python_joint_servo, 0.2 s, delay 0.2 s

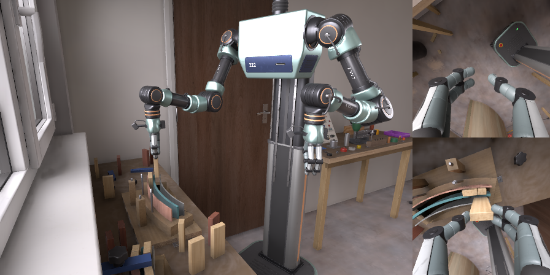R joints 26 -1 78 -2 -106 123, 548 -229 1003, -2 -1 -100, -54 -84 2, 35, tips 0 -26 145, 12 26 146, -12 26 146. L joints -19 27 131 27 -108 60, 305 299 1017, 0 -1 -100, -75 -66 1, 23, tips 0 21 145, 12 -19 146, -12 -19 146. Torso joints 911. Base. Camera 1084 635 1320, -67 -70 -25, -72 69 -1
right.servo_j([0.459, -0.024, 1.369, -0.030, -1.849, 2.145])
right.gripper.move(0.035)
right.move_thumb(0.000, -0.026, 0.145)
right.move_index(0.012, 0.026, 0.146)
right.move_middle(-0.012, 0.026, 0.146)
left.servo_j([-0.327, 0.468, 2.284, 0.471, -1.886, 1.040])
left.gripper.move(0.023)
left.move_thumb(0.000, 0.021, 0.145)
left.move_index(0.012, -0.019, 0.146)
left.move_middle(-0.012, -0.019, 0.146)
torso.move(0.911)
base.move(0.000, 0.000, 0.000)

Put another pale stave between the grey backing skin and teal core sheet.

right.servo_j([0.453, -0.024, 1.349, -0.030, -1.823, 2.146])
right.gripper.move(0.020)
right.move_thumb(0.000, -0.010, 0.140)
right.move_index(0.012, 0.012, 0.142)
right.move_middle(-0.012, 0.012, 0.143)
left.gripper.move(0.024)
left.move_thumb(0.000, 0.022, 0.145)
